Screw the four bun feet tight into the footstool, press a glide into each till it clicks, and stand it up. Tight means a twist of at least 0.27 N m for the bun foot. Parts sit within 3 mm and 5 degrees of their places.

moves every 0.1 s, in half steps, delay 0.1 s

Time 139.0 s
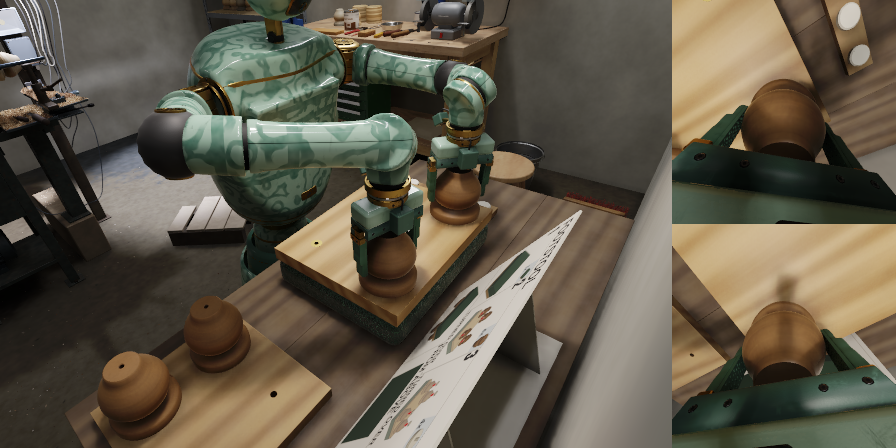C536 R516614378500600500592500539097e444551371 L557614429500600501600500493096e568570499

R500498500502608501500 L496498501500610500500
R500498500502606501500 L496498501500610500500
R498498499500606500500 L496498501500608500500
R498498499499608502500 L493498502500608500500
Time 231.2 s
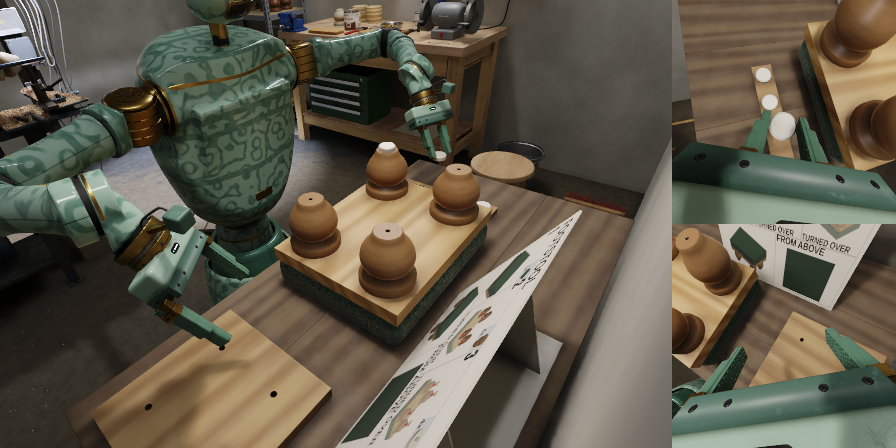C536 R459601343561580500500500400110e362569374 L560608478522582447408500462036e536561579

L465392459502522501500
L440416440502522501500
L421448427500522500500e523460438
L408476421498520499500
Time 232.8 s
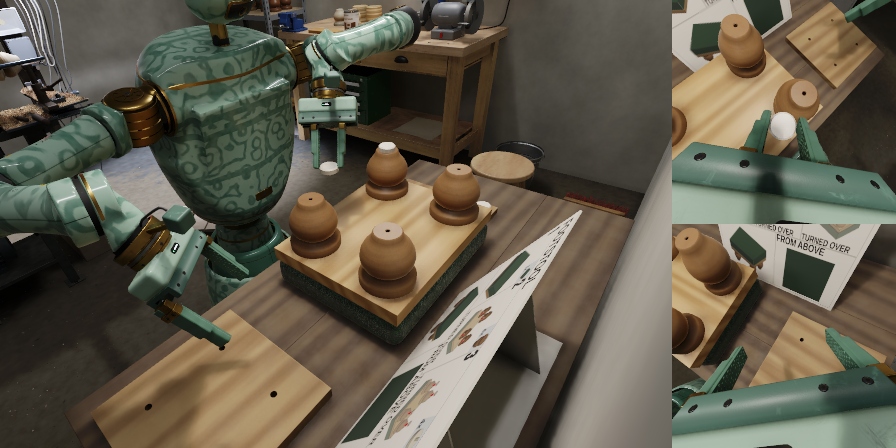C536 R459601343560580499500499400110e362569374 L487589418493583444401500512036e534543505

L477498482
L490500491498502499500
L497500497
hold
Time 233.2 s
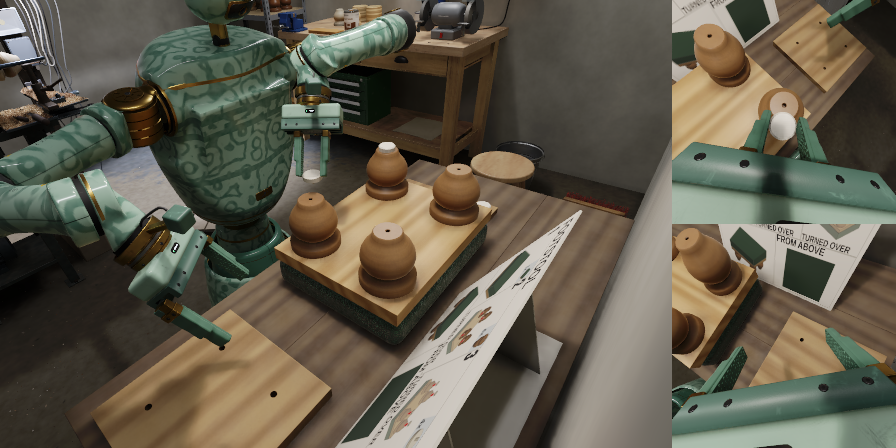C536 R459601343561580500500499400110e362569374 L483589414492582443401501515036e533543502

hold
hold
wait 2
L499500489
L497500478
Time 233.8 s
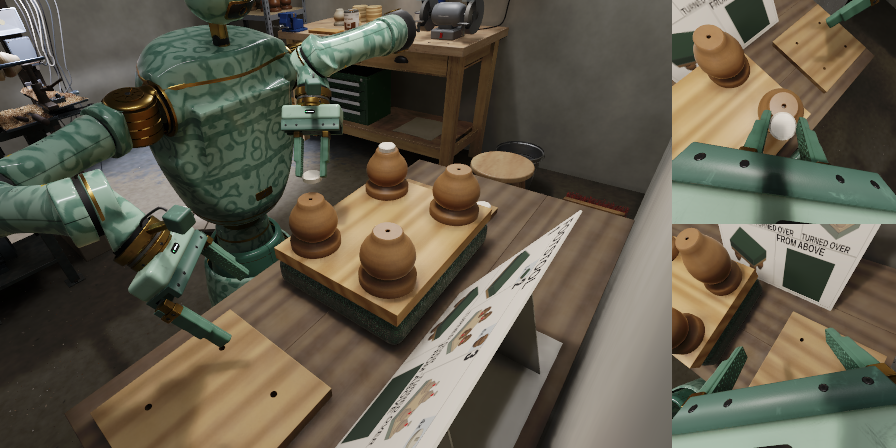C536 R459601343561580500500499400110e362569374 L483589413492582443401500515036e532543501

L495502465
L494504460
L494510473
L497514489
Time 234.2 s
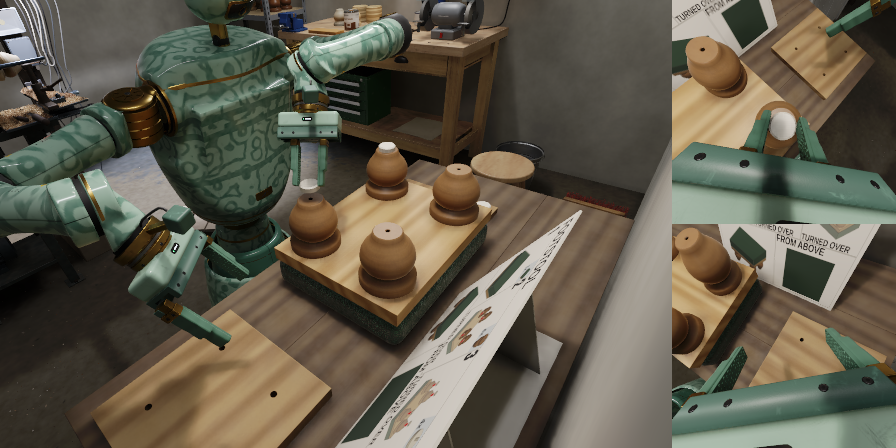C536 R459601343560580500500500400110e362569374 L481591406492582444401500515036e529545495

L501514498
L500514500
L500514500
L499512502
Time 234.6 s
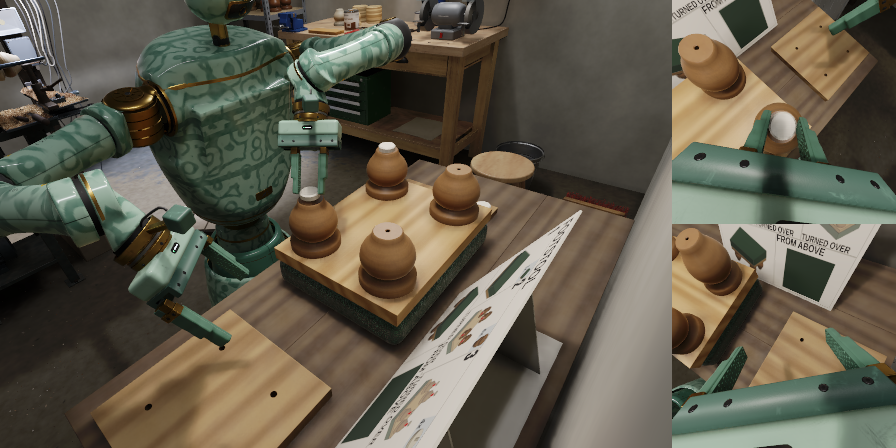C536 R459601343561580500500499400110e362569374 L482594405492582443401500515036e529547495

L499512502
L499512502
L498514499
L498518499
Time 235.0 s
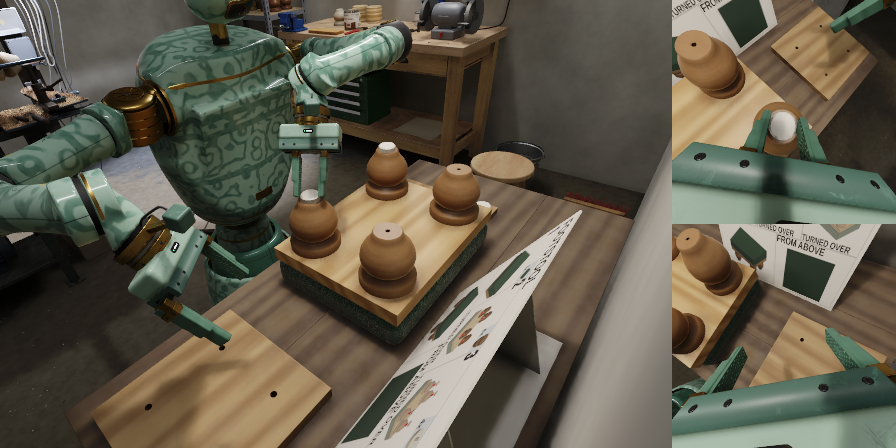C536 R459601343561580499500499400110e362569374 L482595405492581442401500515036e530548495

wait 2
L500514500
L498508499
L498502499
L498498499
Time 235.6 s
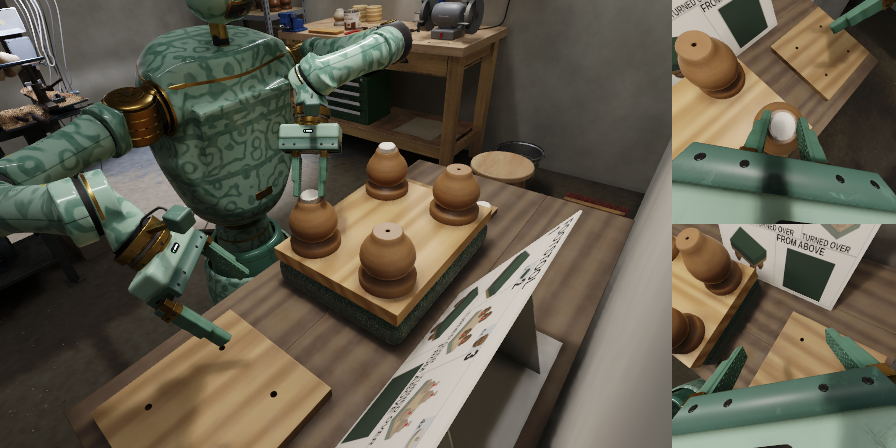C536 R459601343560580500500499400110e362569374 L482595405492581443401500515036e530548495

L498496499
hold
hold
L498496499500500500524
hold
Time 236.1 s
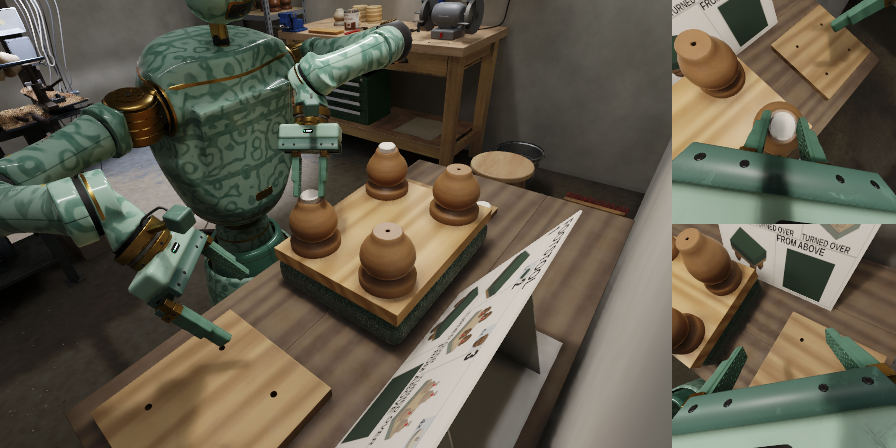C536 R459601343561580500500499400110e362569374 L482595405492582444401500515036e529547494

hold
hold
hold
hold
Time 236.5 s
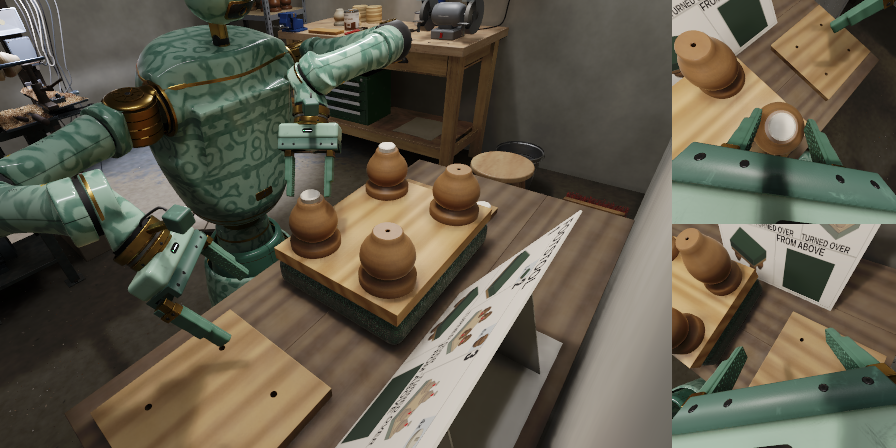C536 R459601343561580500500499400110e362569374 L481595405492582444401500515060e529547494

L499494502
L499482502
L510470509500498500500
L525460521500496500500
L549466537498492499500
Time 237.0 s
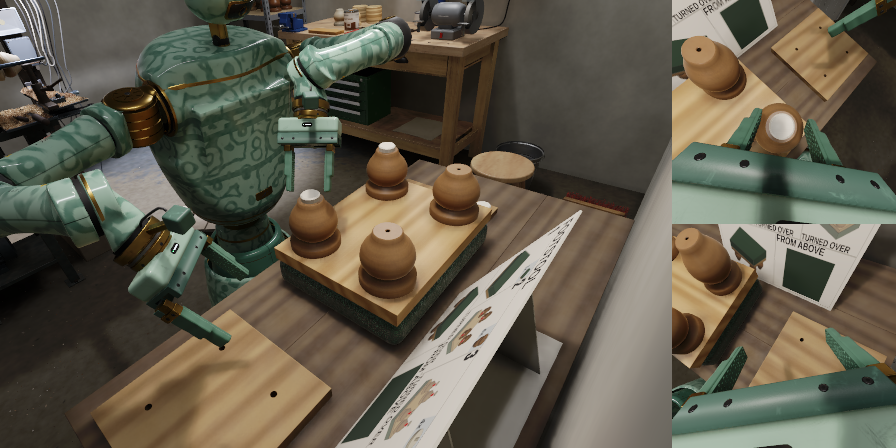C536 R459601343561580500500500400110e362569374 L483590406492582444401500514060e530544497

L575484554498486499500
L592496566500484500500e539494585
L598500568500484500500
L595500569498484499500
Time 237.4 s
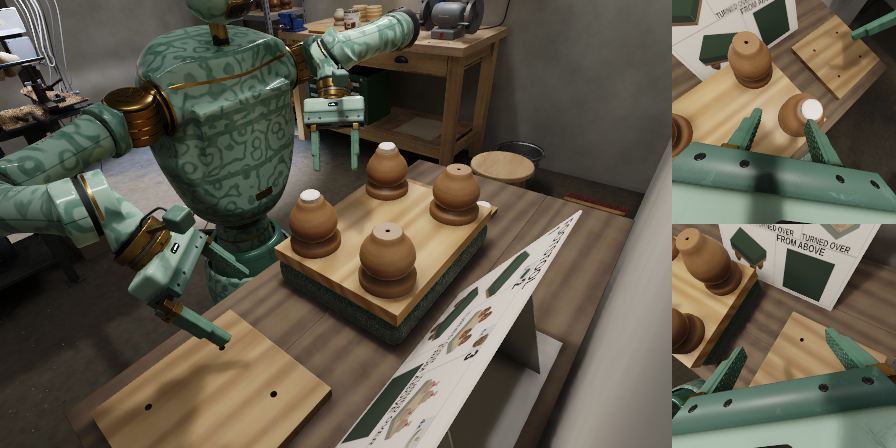C536 R459601343561580500500500400110e362569374 L500587418498581442400501504060e539543515

L594502571498484499500
L597502570500482500500
L597502570500482500500
L597502570500482500500
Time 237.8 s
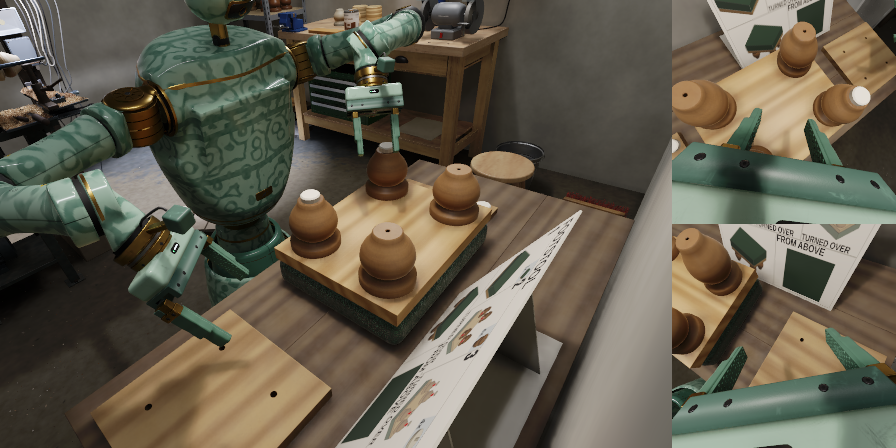C536 R459601343561580500500500400110e362569374 L521587433506580441400500491060e544547536

L596502572500484500500
L596502572501484498500e495510580
L596502572501482498500
L595502569498482499500
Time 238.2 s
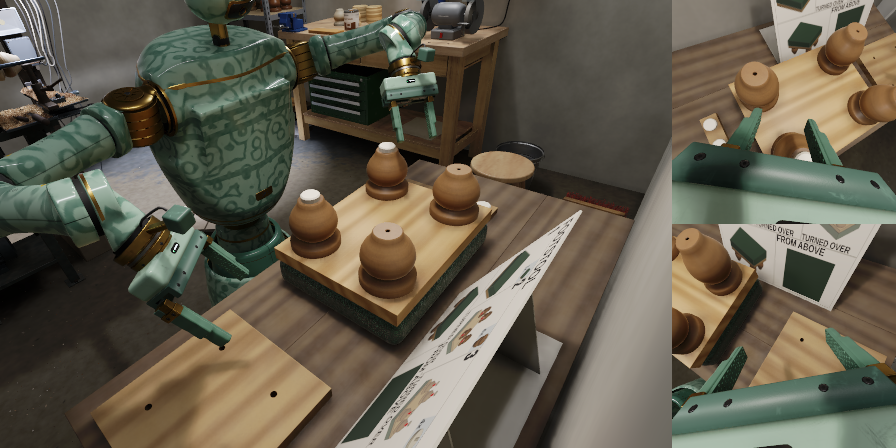C536 R459601343561580500500499400110e362569374 L543587448514580441402501478060e543550554

L595508569498482499500
L592522566500482500500
L585544562500480500500
L568570550499482497500
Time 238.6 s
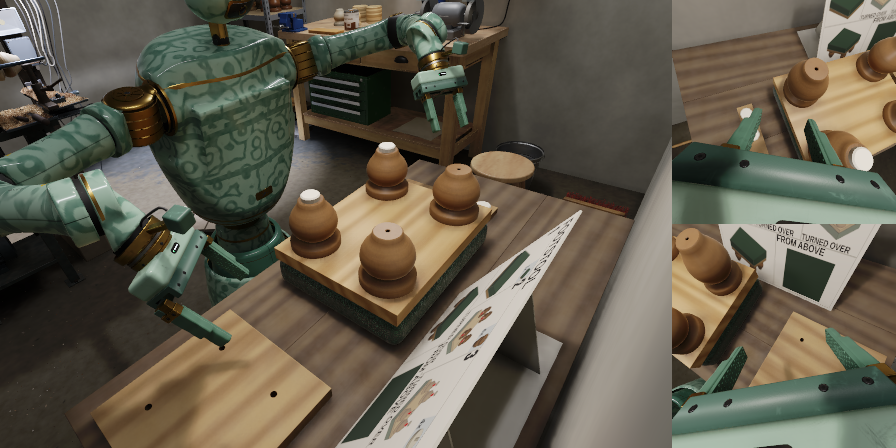C536 R459601343561580500500500400110e362569374 L563591463521579443406500465060e541556567

L546592534499484497500
L525606519498486499500e498532512
L510612508498488499500e502530501
L501606503500490500500e504532493
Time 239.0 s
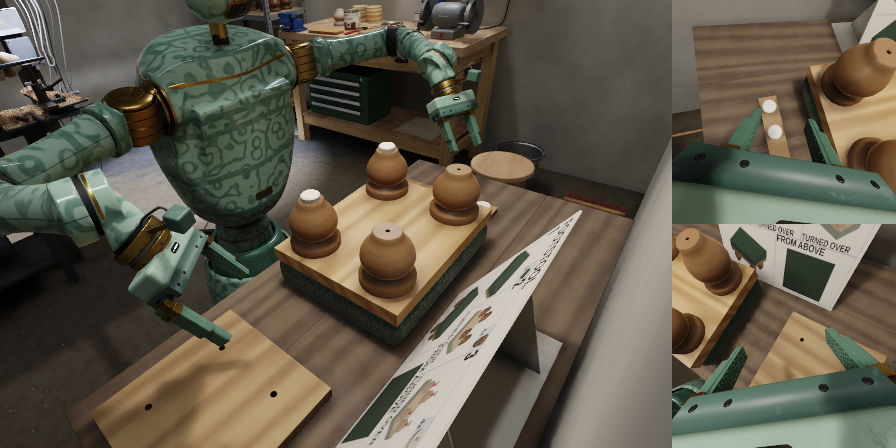C536 R459601343560580500500500400110e362569374 L573612469528579445411500455060e540563570

L496594499500492500500e505532485
L496572499498494499500e504524489
L498548499499496497500
L498528499
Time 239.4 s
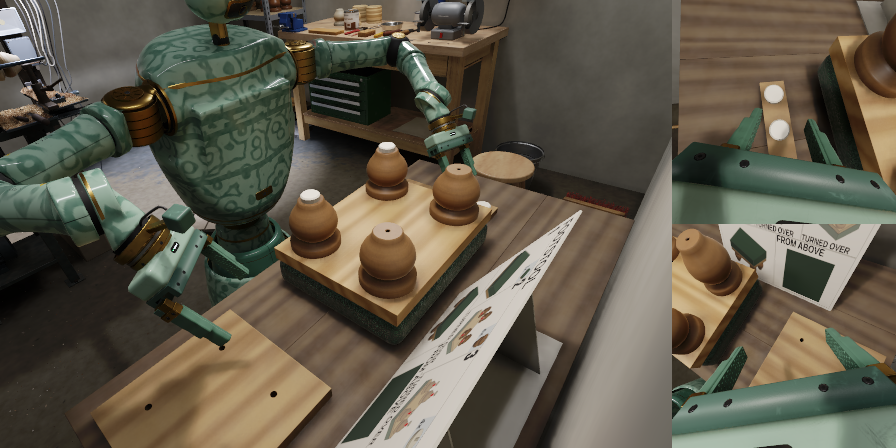C536 R459601343561580500500499400110e362569374 L573631469531578446413500450060e541569567

L498512499500498500500
hold
hold
hold
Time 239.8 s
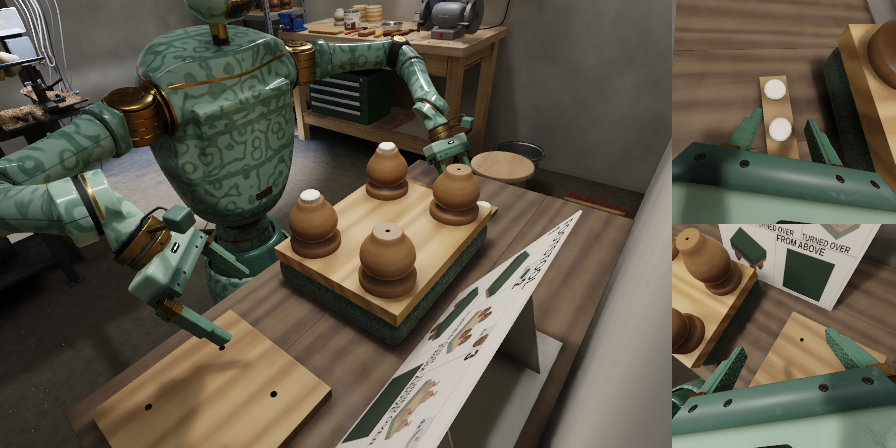C536 R459601343561580500500499400110e362569374 L573633469532578447414500449060e541569567

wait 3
L499514502500500500496
L497530503
L497532503
L497528501
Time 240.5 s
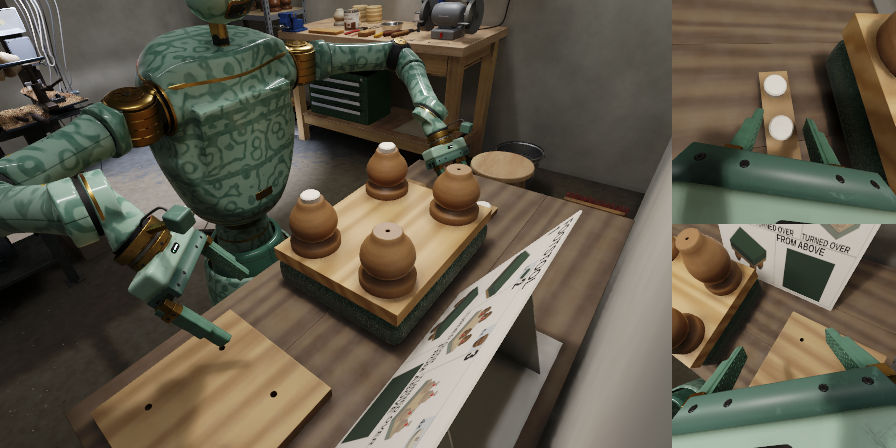C536 R459601343560580500500499400110e362569374 L572638470532578447414500449056e541572566

L500518500
L499512502
hold
hold
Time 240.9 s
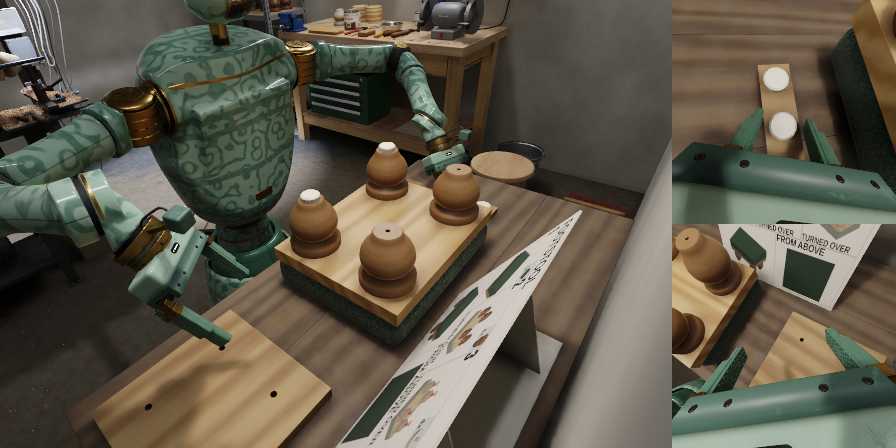C536 R459601343561580500500499400110e362569374 L572642470532578447414500449056e541573566

hold
L500498500500502500470
hold
hold
hold
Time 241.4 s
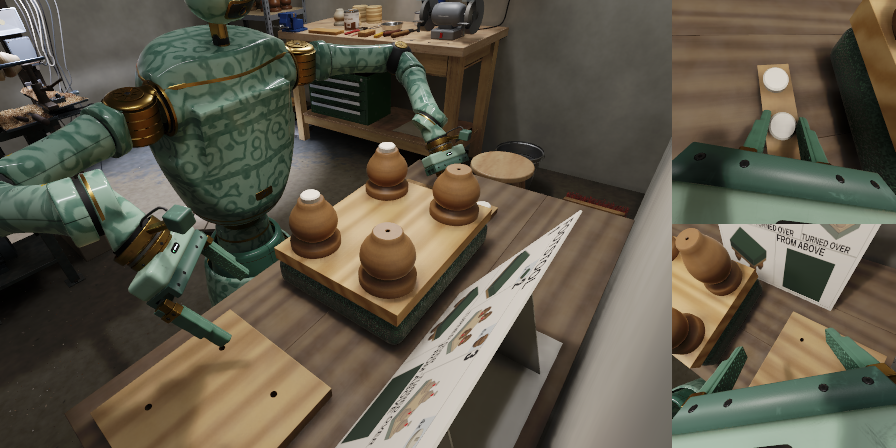C536 R459601343561580500500499400110e362569374 L572641470531578446414500450036e541573566

L497496501
L497490501
L500474500
L501452498
L501426496500504500500
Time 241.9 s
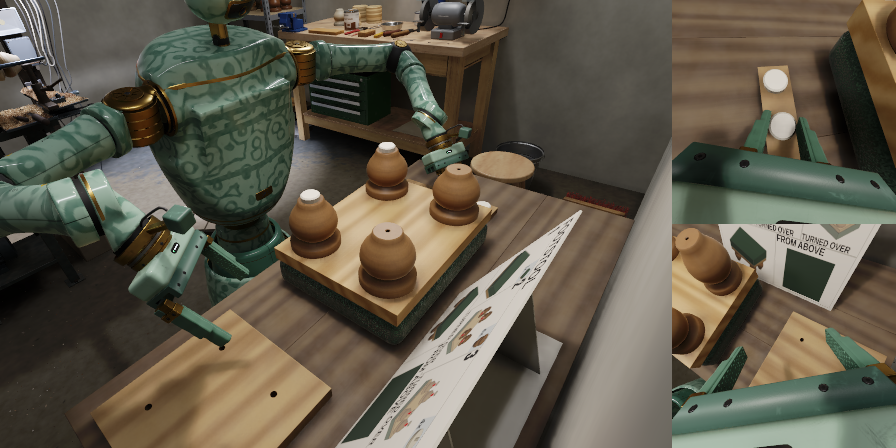C536 R459601343561580500500499400110e362569374 L572637470531578446414500450036e541571567

L503398492500510500500
L503380491500514500500e498454506
L504376489500514500500e499454504
L499376483500514500500e501454490
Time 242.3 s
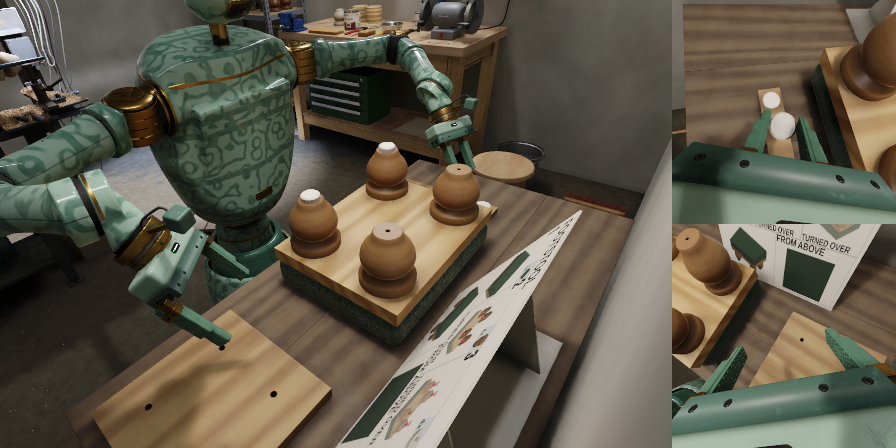C536 R459601343561580500500499400110e362569374 L573615468528578444410500456036e541562569

L490378472500516500500
L476390452500516500500
L456418429499516502500
L441446411500516500500
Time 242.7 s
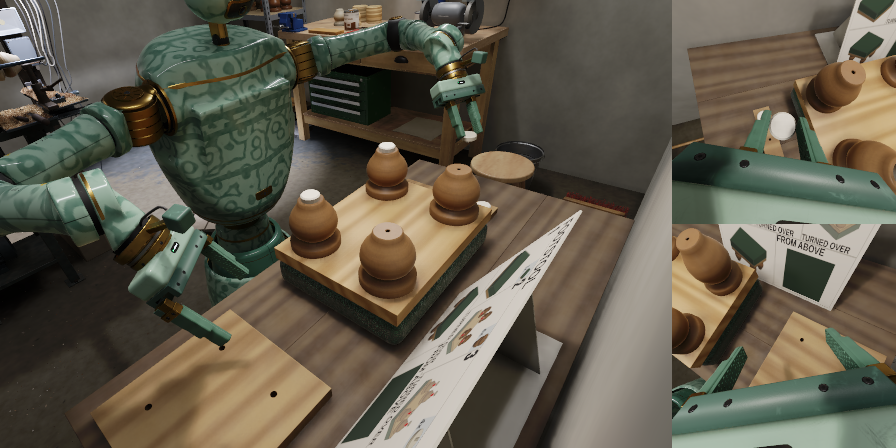C536 R459601343561580499500499400110e362569374 L570592462522578441406500466036e542555564

L431476402500514500500
L426492398500512500500
L426502398498510499500e505486409
L426506400498510499500e498488409
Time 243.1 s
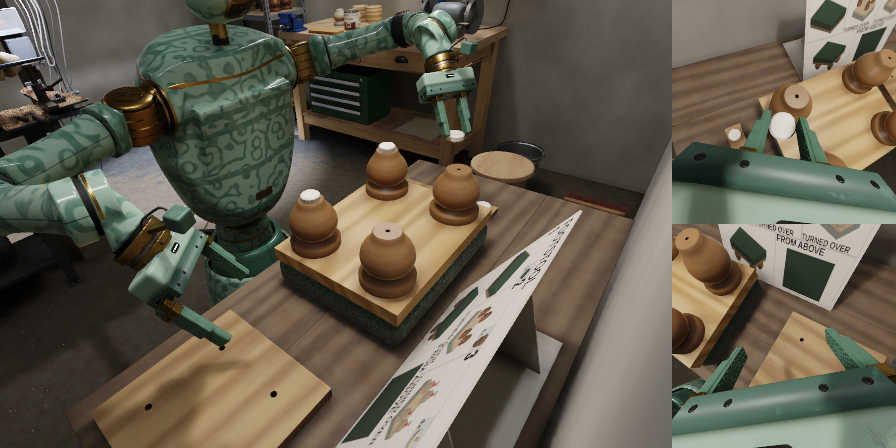C536 R459601343560580499500499400110e362569374 L554586438514579440403500477036e544549540

L426506400498510499500e492488405
L424506399498512499500e485494398
L424506399498512499500
L426506398498510499500
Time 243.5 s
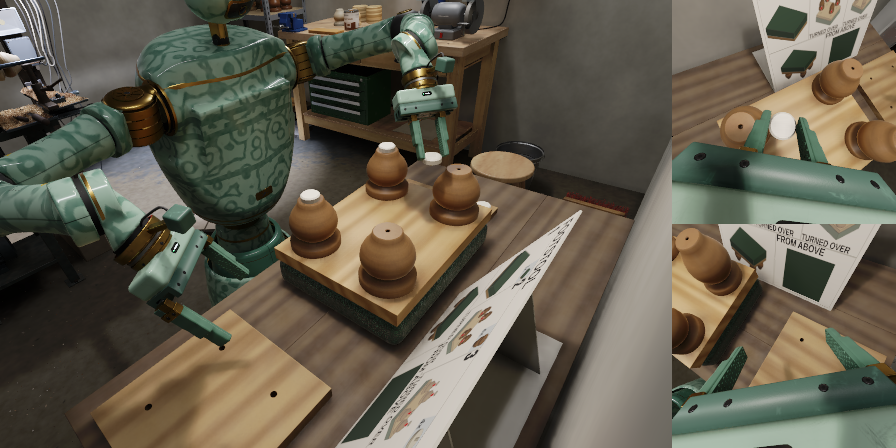C536 R459601343560580499500499400110e362569374 L537587416509579439401500486036e541547518

L426506400498510499500
L430506407498510499500
L439504417498508499500
L454502436498506499500
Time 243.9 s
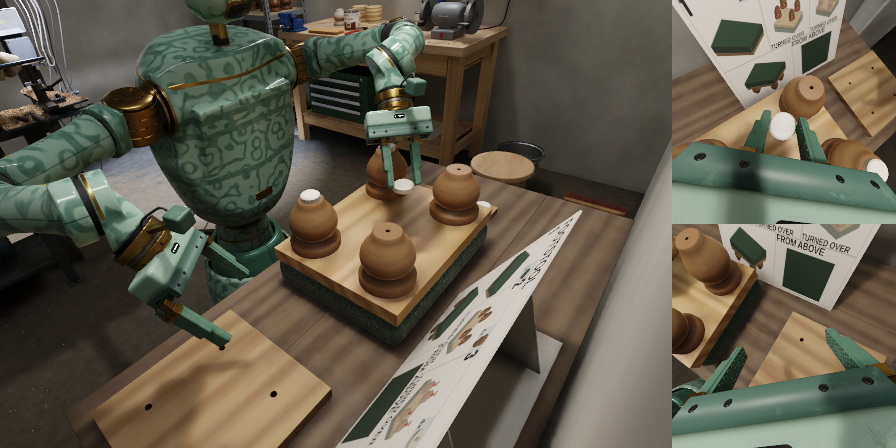C536 R459601343560580499500499400110e362569374 L521589394504579438400500493036e532548497

L470500458498504499500
L484500478498504499500
L493500489
hold
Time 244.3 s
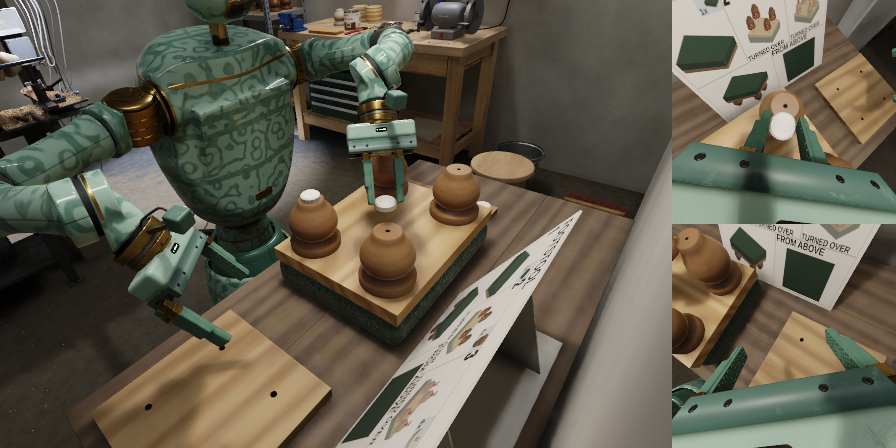C536 R459601343560580500500499400110e362569374 L515589386502578438400501497036e527549491

hold
hold
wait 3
L501500492
L501500479
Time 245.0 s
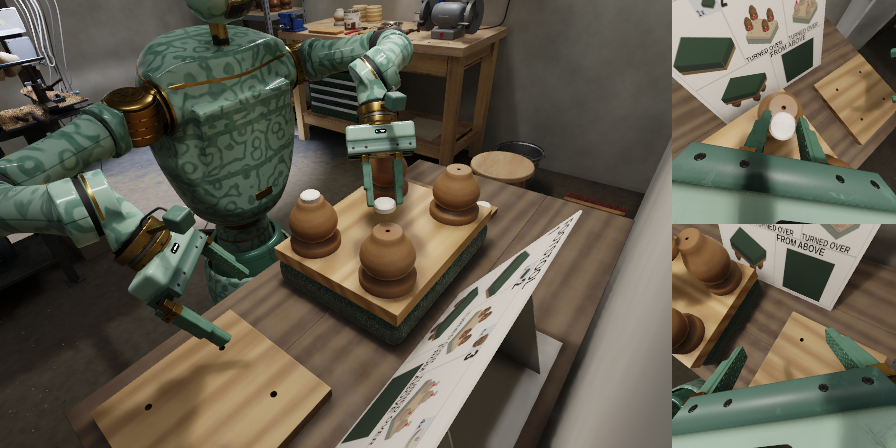C536 R459601343561580500500499400110e362569374 L515589385503578438400500497036e527549490

L501502465
L502504461
L501510473
L500514487
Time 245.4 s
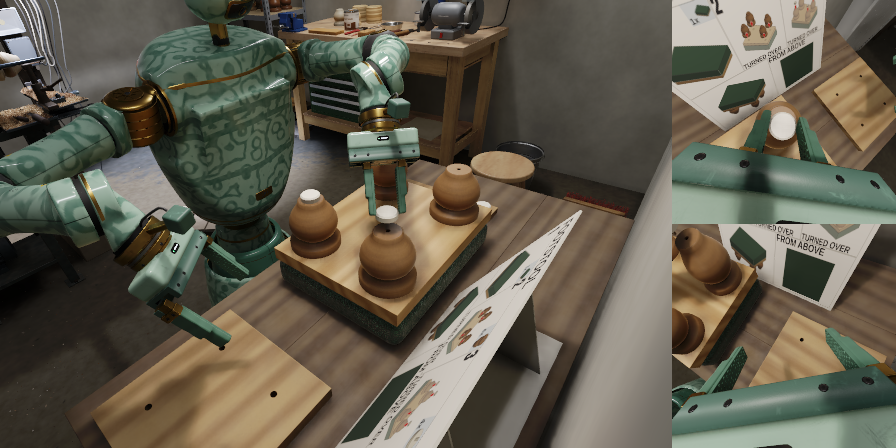C536 R459601343560580500500499400110e362569374 L516590378502578438400500497036e521552484

L501514498
L500512500
L499512502
L499512502
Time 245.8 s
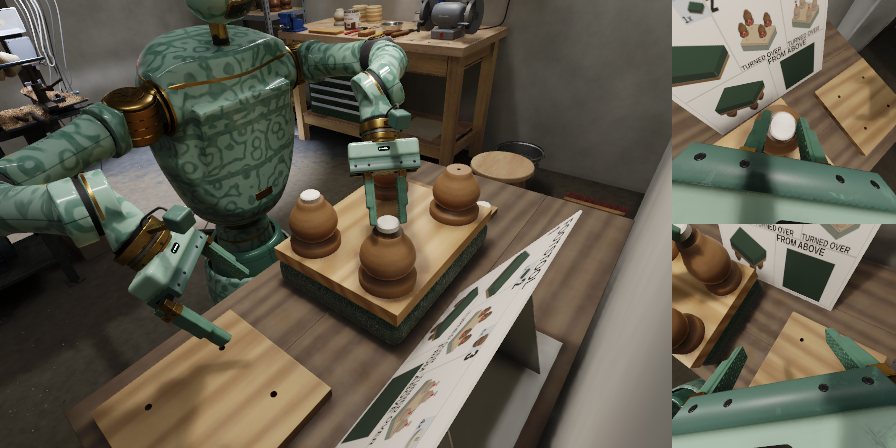C536 R459601343561580500500499400110e362569374 L516593377502578438400500497036e521553484

L499512502
L499512502
L499514502
L499516502
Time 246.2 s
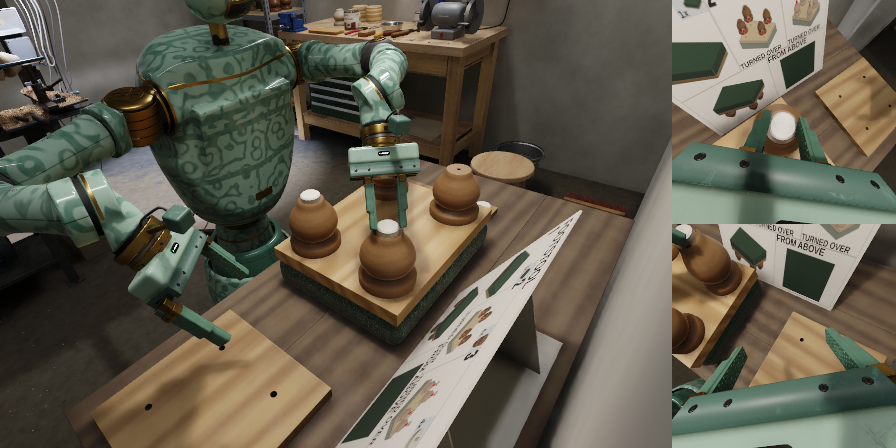C536 R459601343561580499500499400110e362569374 L516595377502577437400500497036e522554484

L499518502
hold
L499514502
L499508502
L499502502
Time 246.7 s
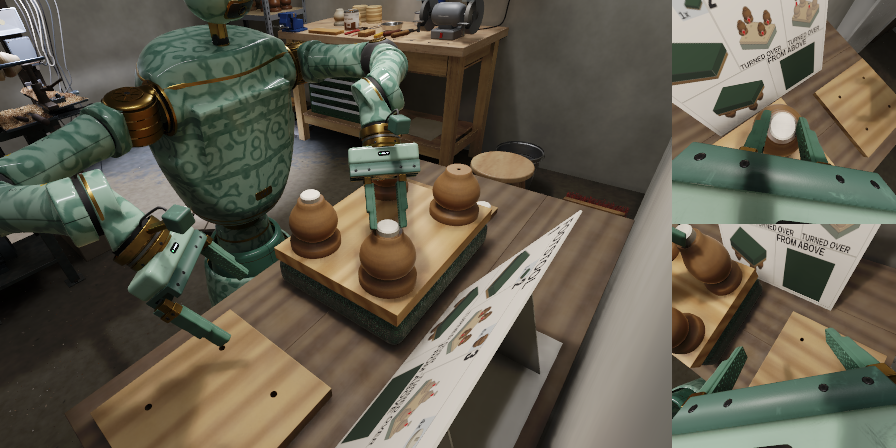C536 R459601343561580500500500400110e362569374 L516595377502577437400500497036e522554484

L499498502
L499496502
hold
hold
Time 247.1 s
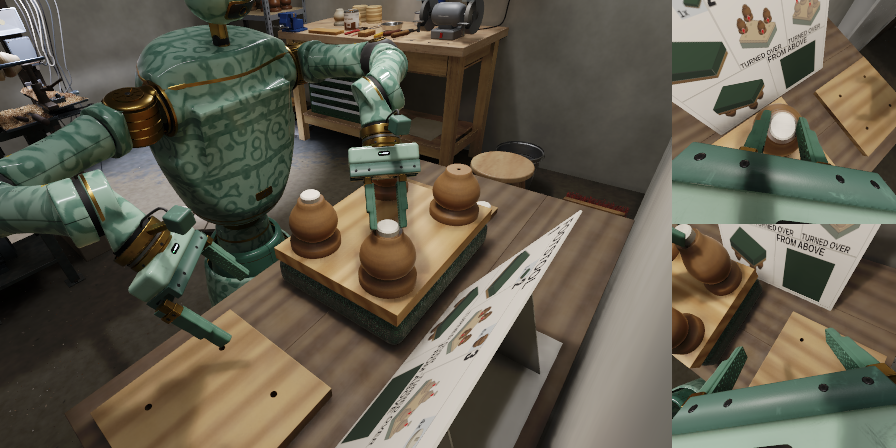C536 R459601343561580500500500400110e362569374 L516595377502578438400500497036e522554484

L499496502500500500524
hold
hold
hold
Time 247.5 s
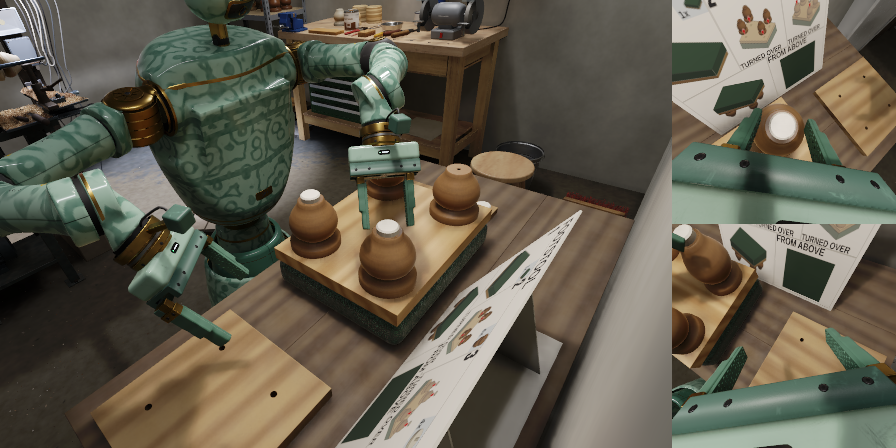C536 R459601343561580500500499400110e362569374 L516594377502578438400500497060e521554484

L499494502
L499482502
L507468511500498500500
L522460528500496500500
L544466552500492500500
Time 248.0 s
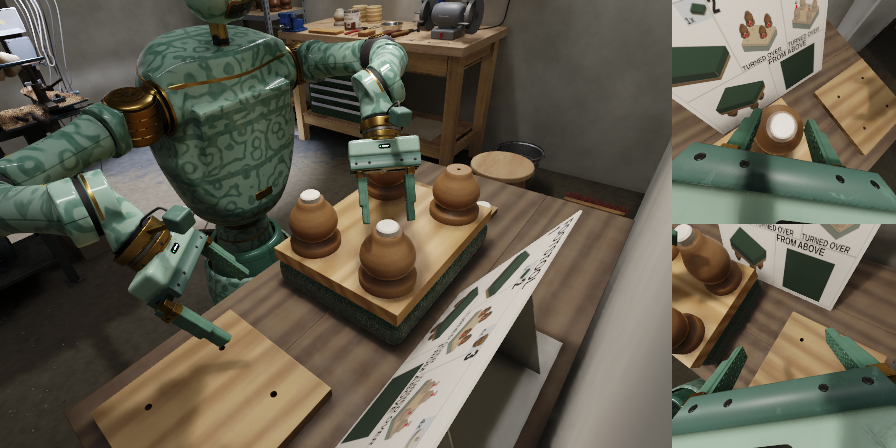C536 R459601343561580500500500400110e362569374 L516591378503578438400500496060e522552484

L565484578500490500500
L577496593500488500500
L582500597502486501500
L580502596502486501500
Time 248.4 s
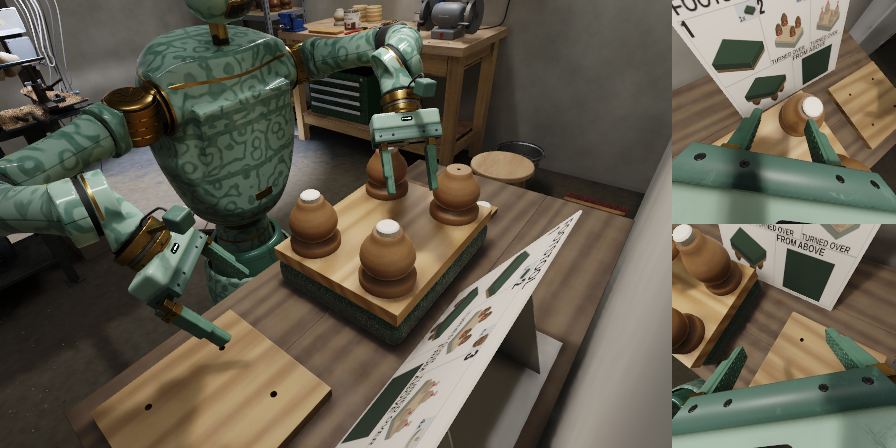C536 R459601343561580500500500400110e362569374 L532586396508578438401500487060e536548504

L579502598502488501500
L581502598502488501500
L581502598502486501500
L581502598500486500500
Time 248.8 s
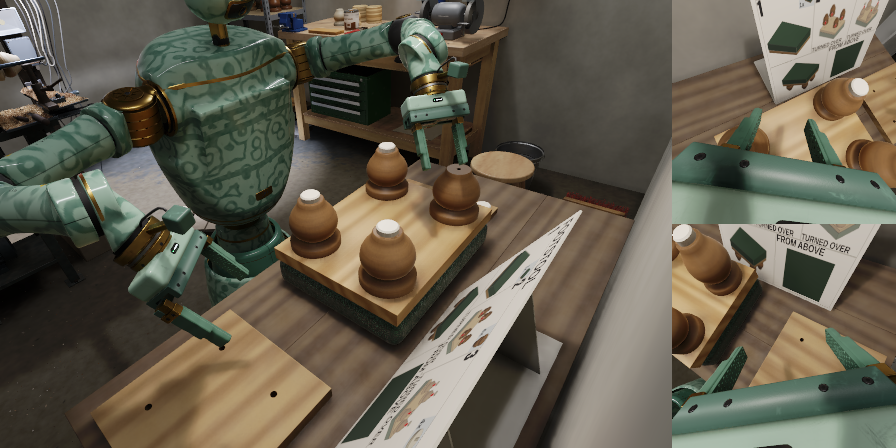C536 R459601343561580500500500400110e362569374 L547587414513578439402500479060e542549520

L581502598500486500500e510502590
L583502599502486501500
L581504598502486501500
L578516595502486501500
